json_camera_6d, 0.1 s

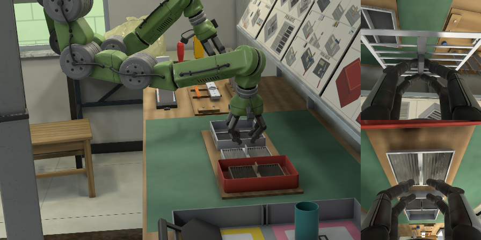R 191 48 1768, 3 82 57, -100 7 -4, 24, tips 18 -20 147, 18 19 146, -18 19 147, -18 -19 147. L 138 -213 2094, 48 81 33, -17 -28 94, 5, tips 19 11 145, 18 -10 146, -18 -8 146, -18 8 146. Base. Camera 1482, -5 -96 -29
{"right": {"position": [0.191, 0.048, 1.768], "rotation": [0.074, 0.563, -0.823, -0.997, 0.066, -0.044], "gripper": 0.024, "thumb": [0.018, -0.020, 0.147], "index": [0.018, 0.019, 0.146], "middle": [-0.018, 0.019, 0.147], "ring": [-0.018, -0.019, 0.147]}, "left": {"position": [0.138, -0.213, 2.094], "rotation": [-0.859, 0.512, 0.001, -0.168, -0.283, 0.944], "gripper": 0.005, "thumb": [0.019, 0.011, 0.145], "index": [0.018, -0.010, 0.146], "middle": [-0.018, -0.008, 0.146], "ring": [-0.018, 0.008, 0.146]}, "base": [0.000, 0.000, 0.000]}

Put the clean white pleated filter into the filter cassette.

{"right": {"position": [0.190, 0.048, 1.768], "rotation": [0.073, 0.564, -0.822, -0.997, 0.064, -0.045], "gripper": 0.022, "thumb": [0.018, -0.018, 0.147], "index": [0.018, 0.019, 0.147], "middle": [-0.018, 0.018, 0.147], "ring": [-0.018, -0.018, 0.147]}, "left": {"position": [0.138, -0.214, 2.094], "rotation": [-0.859, 0.512, 0.000, -0.168, -0.283, 0.944], "gripper": 0.000, "thumb": [0.019, -0.013, 0.131], "index": [0.018, 0.024, 0.122], "middle": [-0.018, 0.018, 0.131], "ring": [-0.018, -0.018, 0.131]}, "base": [0.000, 0.000, 0.000]}
